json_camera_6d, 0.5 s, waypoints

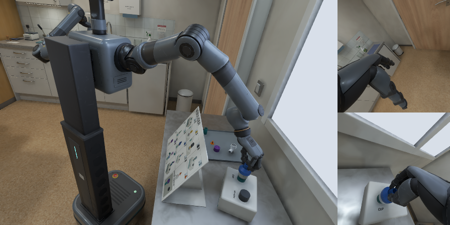R 337 220 769, -9 86 50, 60 44 -66, 14, tips 17 31 124, 25 60 124, 6 63 125, -13 40 64. L -557 -537 1347, -8 86 50, -59 37 -72, 96, tips 17 13 122, 29 -106 123, 6 -107 125, -18 -107 121. Base. Camera 1526, 8 -86 -50
{"right": {"position": [0.337, 0.220, 0.769], "rotation": [0.792, -0.237, 0.563, 0.604, 0.444, -0.662], "gripper": 0.014, "thumb": [0.017, 0.031, 0.124], "index": [0.025, 0.060, 0.124], "middle": [0.006, 0.063, 0.125], "ring": [-0.013, 0.040, 0.064]}, "left": {"position": [-0.557, -0.537, 1.347], "rotation": [0.806, 0.355, -0.474, -0.586, 0.365, -0.723], "gripper": 0.096, "thumb": [0.017, 0.013, 0.122], "index": [0.029, -0.106, 0.123], "middle": [0.006, -0.107, 0.125], "ring": [-0.018, -0.107, 0.121]}, "base": [0.000, 0.000, 0.000]}

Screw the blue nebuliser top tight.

{"right": {"position": [0.337, 0.222, 0.766], "rotation": [0.922, 0.261, -0.287, -0.376, 0.425, -0.823], "gripper": 0.000, "thumb": [0.019, 0.046, 0.119], "index": [0.024, 0.053, 0.122], "middle": [0.006, 0.056, 0.122], "ring": [-0.013, 0.040, 0.059]}, "left": {"position": [-0.556, -0.537, 1.346], "rotation": [0.806, 0.355, -0.474, -0.586, 0.365, -0.723], "gripper": 0.096, "thumb": [0.017, 0.013, 0.122], "index": [0.029, -0.106, 0.123], "middle": [0.006, -0.107, 0.125], "ring": [-0.018, -0.107, 0.121]}, "base": [0.000, 0.000, 0.000]}
